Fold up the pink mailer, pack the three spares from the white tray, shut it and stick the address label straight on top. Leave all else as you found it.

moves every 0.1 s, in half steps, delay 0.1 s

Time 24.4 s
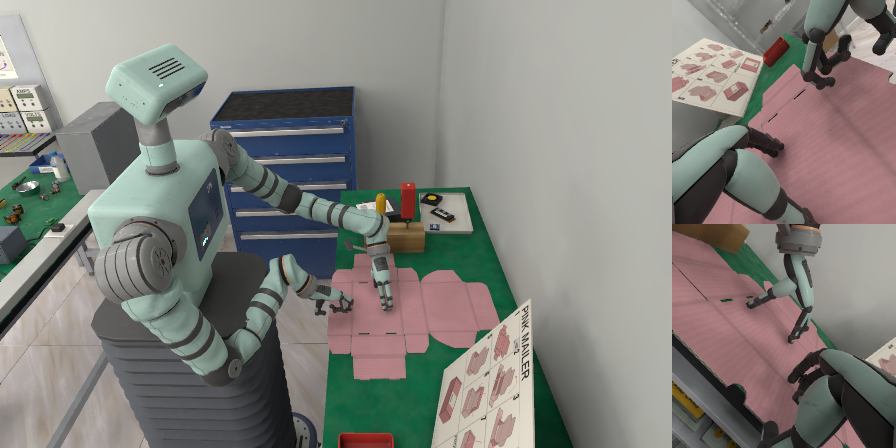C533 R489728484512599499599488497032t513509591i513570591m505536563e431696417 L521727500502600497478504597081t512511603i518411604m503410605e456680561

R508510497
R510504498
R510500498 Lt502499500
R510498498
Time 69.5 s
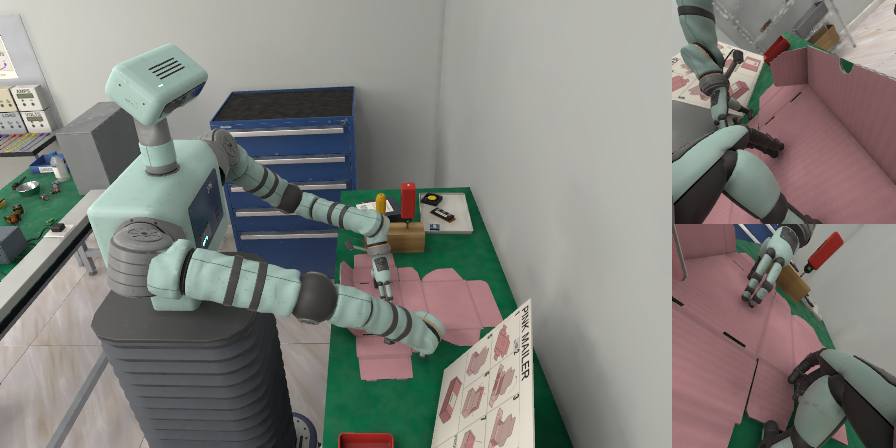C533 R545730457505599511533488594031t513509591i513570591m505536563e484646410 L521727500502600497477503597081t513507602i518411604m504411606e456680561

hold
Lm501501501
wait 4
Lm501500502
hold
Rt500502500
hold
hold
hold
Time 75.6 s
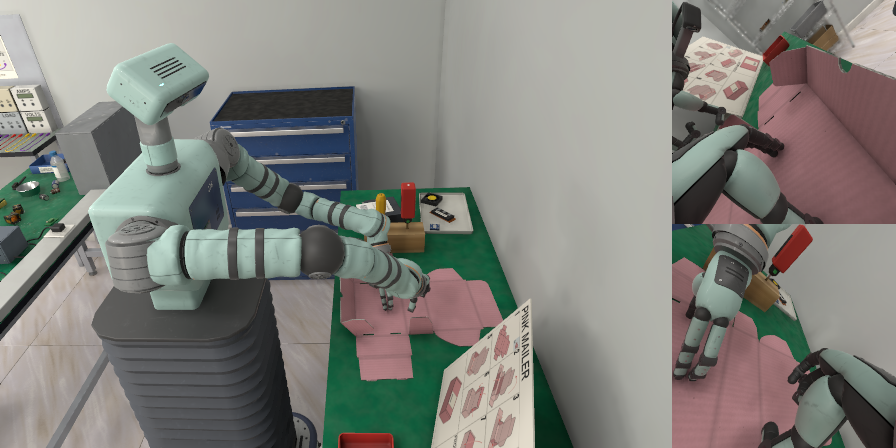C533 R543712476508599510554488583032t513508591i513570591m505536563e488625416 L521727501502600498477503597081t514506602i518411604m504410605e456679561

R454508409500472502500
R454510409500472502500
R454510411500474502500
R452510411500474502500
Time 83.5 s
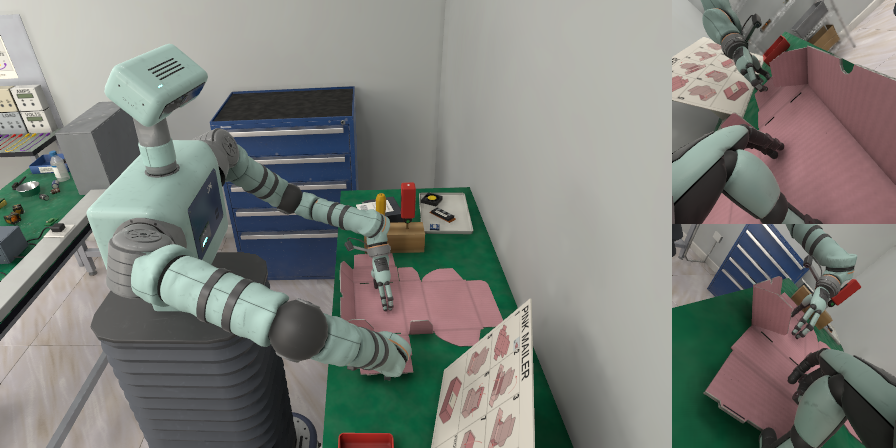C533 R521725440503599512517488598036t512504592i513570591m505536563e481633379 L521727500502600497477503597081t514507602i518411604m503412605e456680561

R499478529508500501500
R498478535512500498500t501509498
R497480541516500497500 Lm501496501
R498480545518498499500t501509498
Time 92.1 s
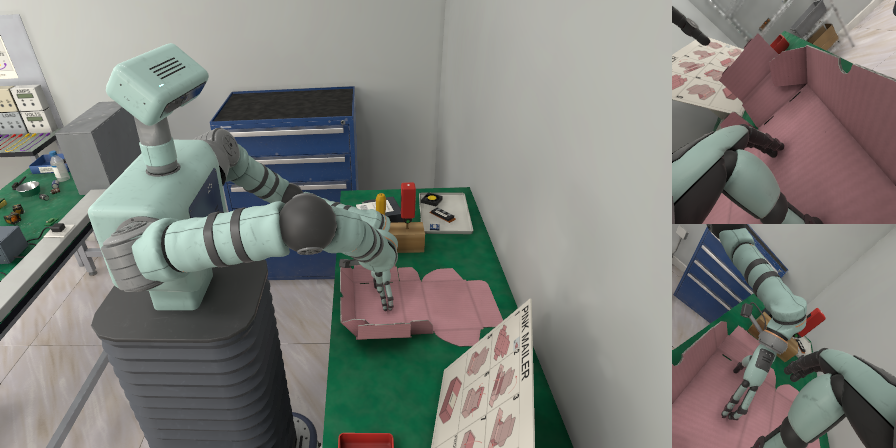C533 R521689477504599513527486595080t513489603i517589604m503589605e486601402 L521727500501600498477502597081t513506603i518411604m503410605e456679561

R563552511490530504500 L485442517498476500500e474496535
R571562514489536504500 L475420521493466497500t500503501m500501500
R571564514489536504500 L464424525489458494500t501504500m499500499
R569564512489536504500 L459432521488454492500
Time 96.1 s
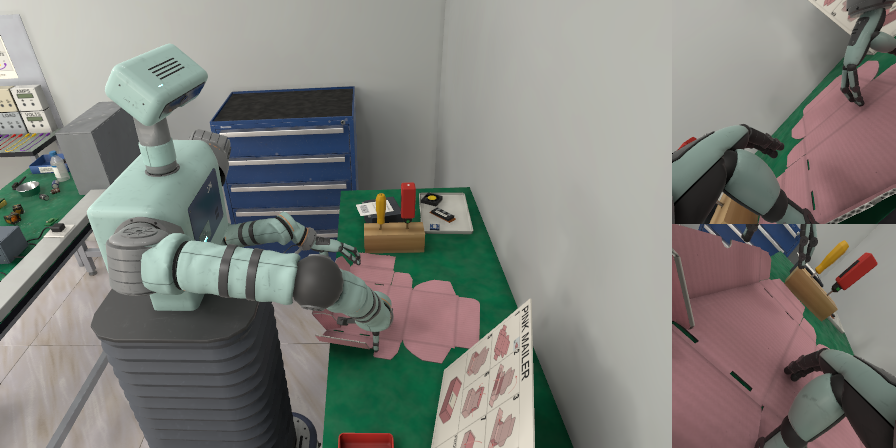C533 R519727465502600502534498594080t513490603i518589604m504590604e488629401 L494710514535594501406535500081t513510603i518411604m503411605e392695543

L507502503498500500500
hold
Rt503505501m500499502
hold
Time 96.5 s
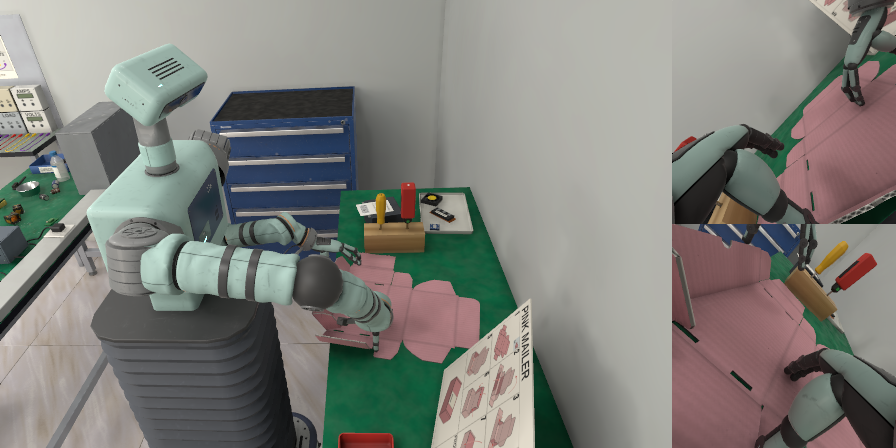C533 R519727464502600502533497594080t513491603i518589604m504591605e488629401 L495711514535594500406535500081t513510603i518411604m503411605e392695543

Rt503504500
Rt502503500
Rm499498502
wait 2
Rt503503501 Li499500500m500504500
Rm499498502 Li498500500m500525496
Li496500500m501546480
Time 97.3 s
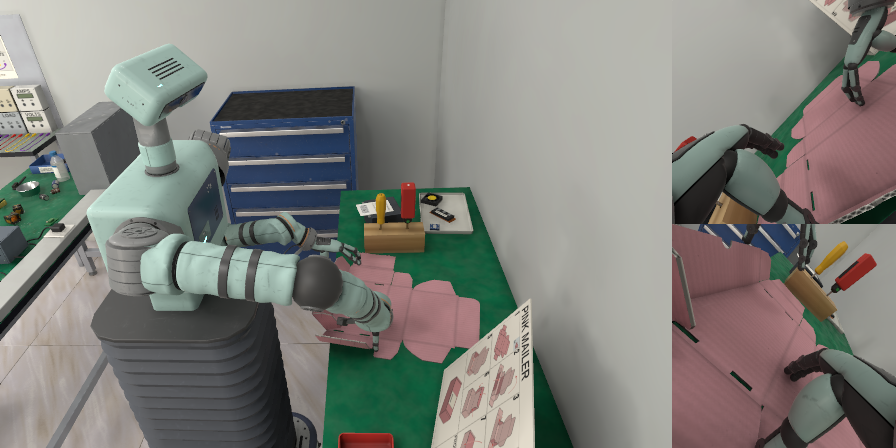C533 R519727465502600502533497594080t513491603i518589604m504590605e488629401 L494711514535594500406535499081t513511603i517411604m503413605e392695543

Li496500500m502544464
Lm502526463
Lm501509476
hold
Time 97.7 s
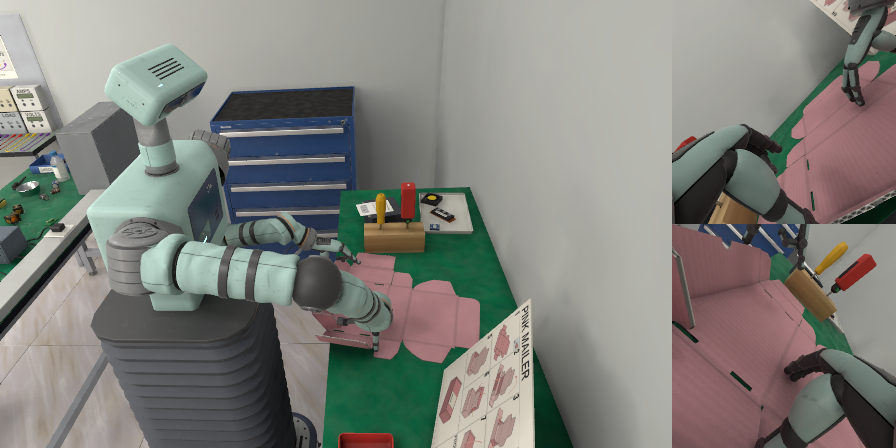C533 R519727465502600502533497594080t513491603i518589604m503590605e488629401 L494711514535594500406535499061t513510603i513412604m505463566e392695543

hold
hold
Rt503503500
hold
hold
Rt503503501
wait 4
Rm499498501
hold
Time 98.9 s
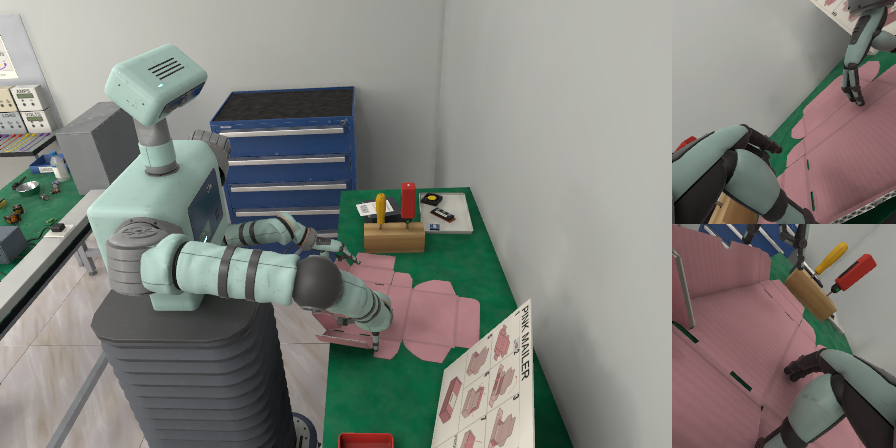C533 R519727465502600502533497594080t513492603i518589604m503590605e488629401 L495711514535594500406535499060t513511603i513412604m505464563e392695543

hold
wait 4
Rm500499502
hold
hold
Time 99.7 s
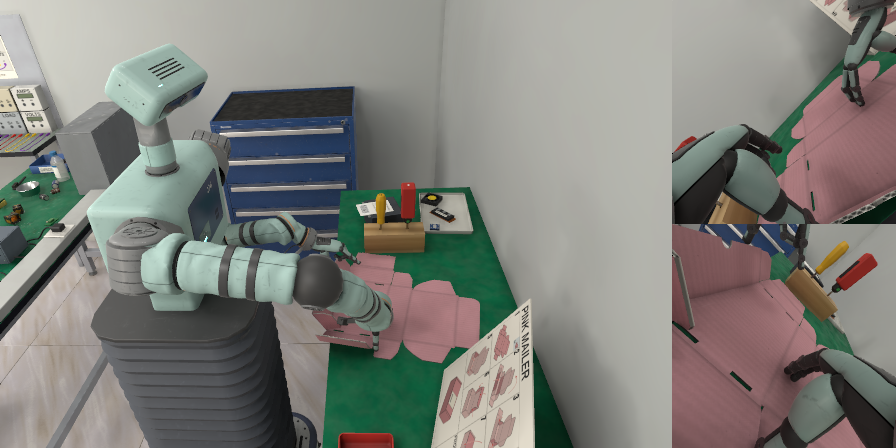C533 R519727465502600502533498594080t513492603i518589604m504590605e488629401 L495711514535594500406535499060t513511603i513412604m505464563e392695543

hold
hold
hold
hold
hold
hold
Rm499499502
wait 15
Rt503503500
hold
hold
Rm499498502
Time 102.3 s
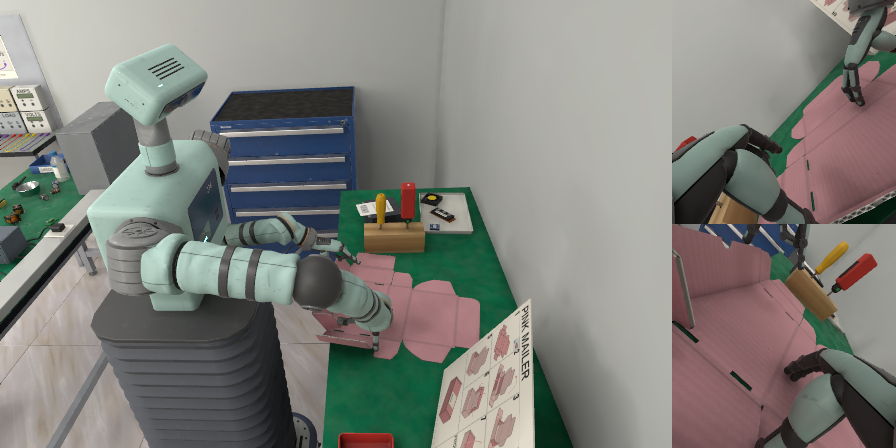C533 R519727465502600502533497594080t513492602i518589604m503590605e488629401 L495711514535594500406535499060t513511603i513412604m505464563e392695543

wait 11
Rm499497502
hold
hold
hold
hold
hold
hold
hold
hold
hold
R498518500 L502500502i500501500
R500512500t504502500 L499502508501508504500t500494501i500506501
R502504502 L496506513501514506500t500491499i500511494
R504496501 L495506515501516506500t500488495i500510491
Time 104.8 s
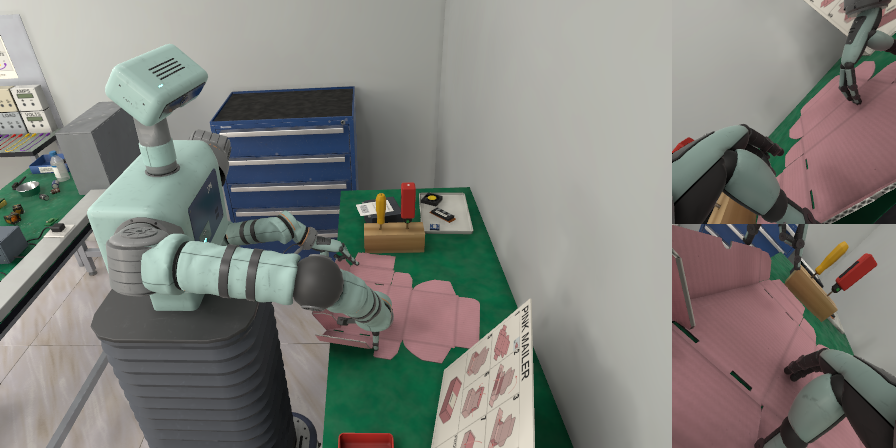C533 R519727465502600502533498594080t514494602i518589604m504590606e488629401 L494711515533594499406533503054t513507604i513418606m505464563e393695545

R506488501 L493504515501518506500t500487488i500508488
R507476507 L492504514499518508500t500487488i500507490
R506466513t499499501m500501499 L490504514501516508500t500495493i500503494
R503460520t497497501m501502498 L490506512501516506500t499496496i500503497
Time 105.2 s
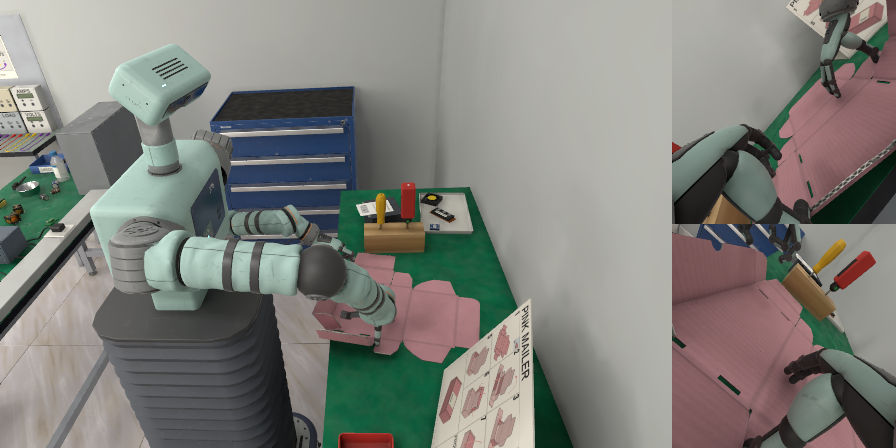C533 R520724466500600500534500594080t517494602i518589604m503587607e488625403 L493713518527596496405528516032t514492593i513431593m505464563e394692556

R504460524t496497501 L492508510501514506500t499498500i500502499m500500499
R506460525t497497500 L495512509501510504500t500489498i501510497m500500498
R506458525m500501500 L497516505t500499500i500502500m501500500
R499458527 L498518500t500501499i500497500m500500501
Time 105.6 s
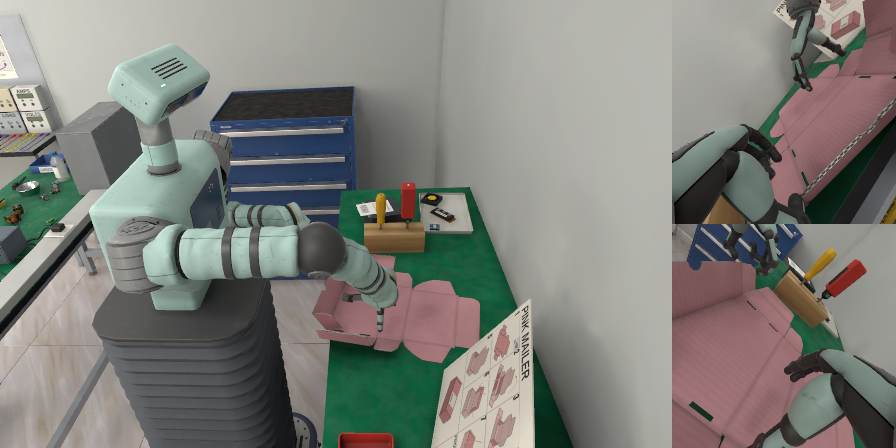C533 R522715471500600500534500594080t513490603i518589604m504589605e489618408 L492716520524597494406524525022t513485591i514437590m505464562e396688565

R490458524502504500500 L498520498t500504500m500500501
R475462519502508500500 L502524498t500502500
R462466513500508500500 L504524497t500501500
R453468508500508500500 L500520498
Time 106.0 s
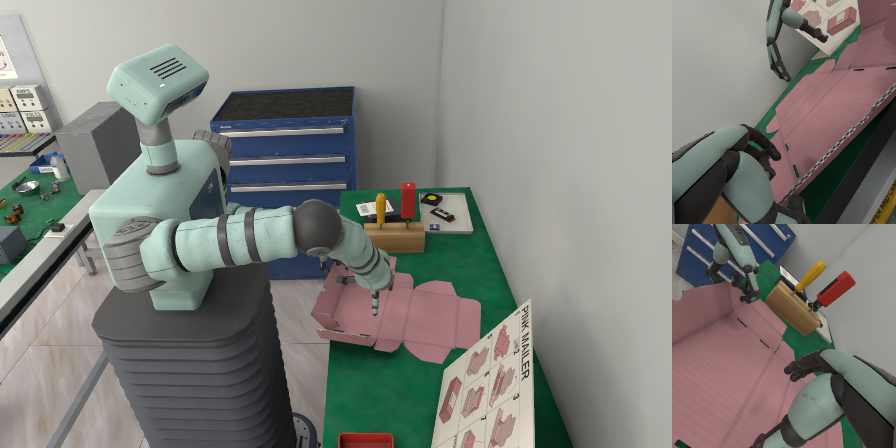C533 R518707477501600500537500593080t513490603i518589604m503590605e488609413 L492720520524597494406524525029t513489591i513432591m505464563e396688564

R452470506500508502500e489454516 L496516499
R470480503500506502500e492470514 L496508499t500499500
R488492500e498494502
hold
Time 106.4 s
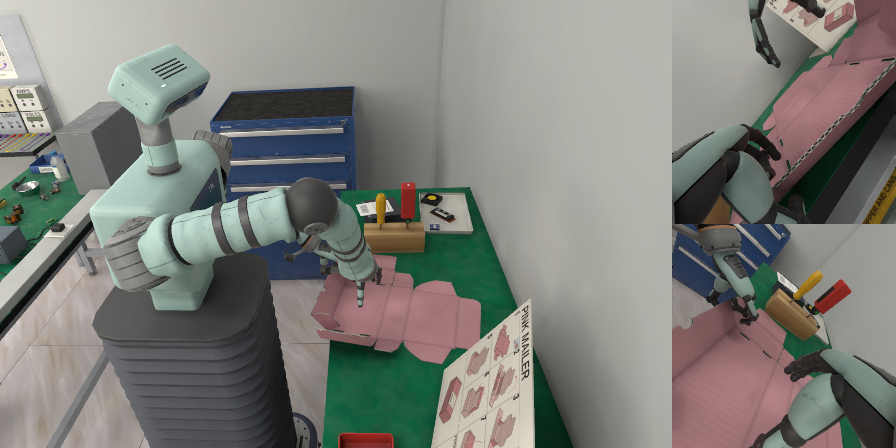C533 R511702478500600500542500591080t513490603i518589604m503590605e486600416 L492724520524597494406525525029t513489591i513432591m505464563e395688564

hold
hold
hold
R496496499 L496496499
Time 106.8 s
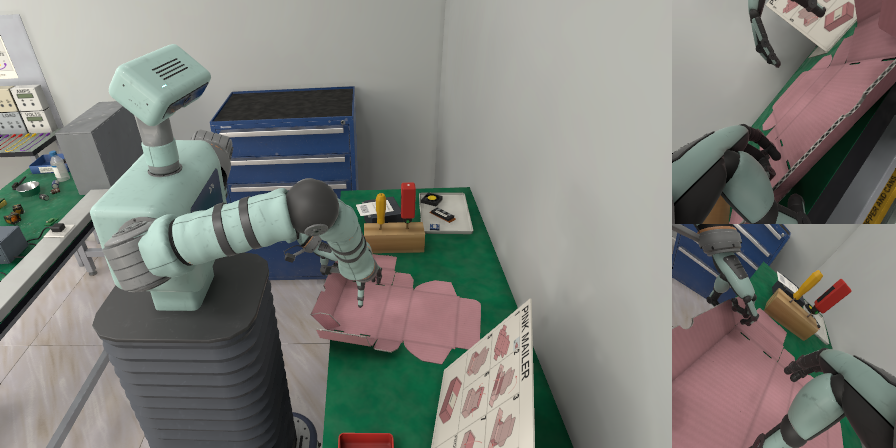C533 R511703478500600500542500591080t513490603i518589604m503590605e486601415 L492724520524597494406524525028t513489591i513432591m505464563e395688564

R496496499 L493496497
R496496499 L495496497
hold
hold
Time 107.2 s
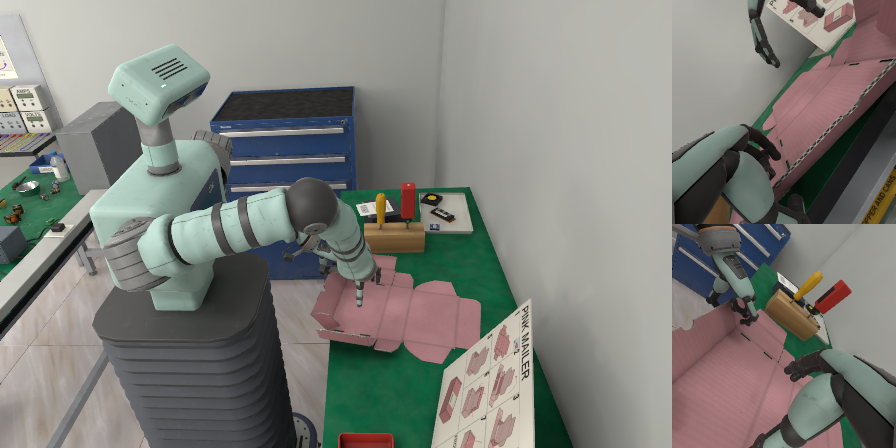C533 R511702478500600500542500591080t513490603i518589604m503590605e486600415 L491724520524597494406524525028t513489591i513432591m505464563e394688563

hold
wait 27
Lt501495500i500505501
hold
Li500505500
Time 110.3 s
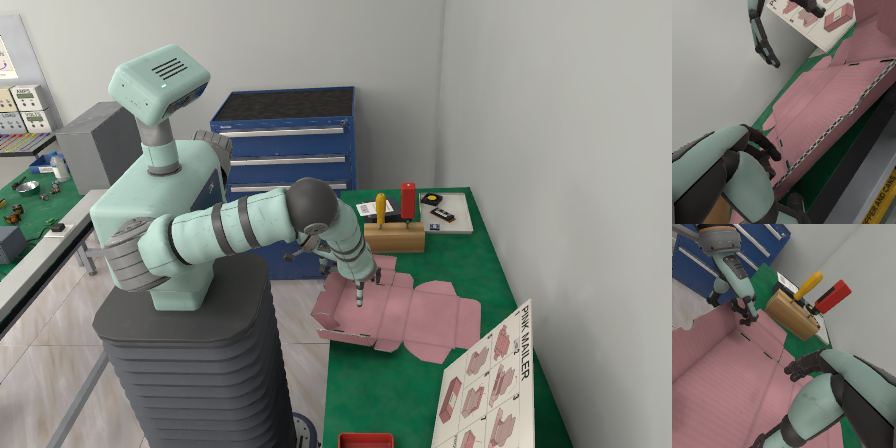C533 R511702478500600500542500591080t513490603i518589604m503590605e486600415 L491724520524597494406524525023t513486591i513435592m505464563e394688563

Lt500498500i501505500
Li501505500
Li501505500
Lt500504500i501505500
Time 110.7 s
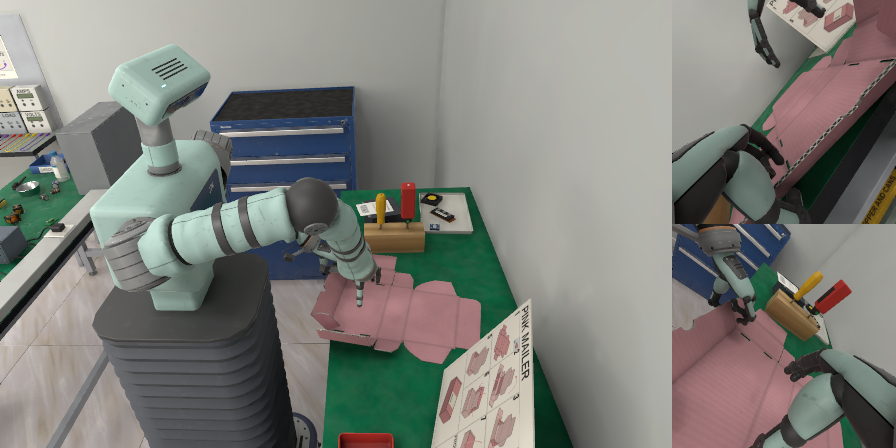C533 R511702478500600500542500591080t513490603i518589604m503590605e486600415 L491724520524597494406524525018t513483591i514441592m505464563e394688563

Li501505500
Li500505500
Li500505500
Li500505500
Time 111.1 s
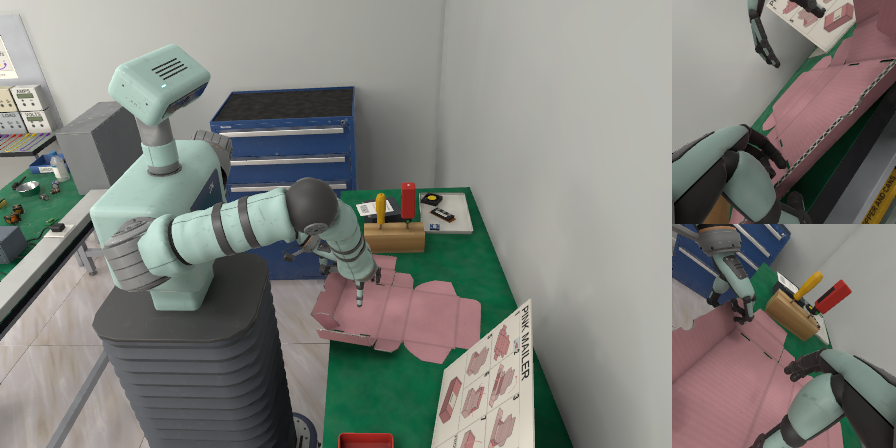C533 R511702478500600500542500591080t513490603i518589604m503590605e486600415 L491724520524597494406524525019t513487591i515447592m505464562e394688563

Li501505500
Li501505500
Li501505500
Li500505500
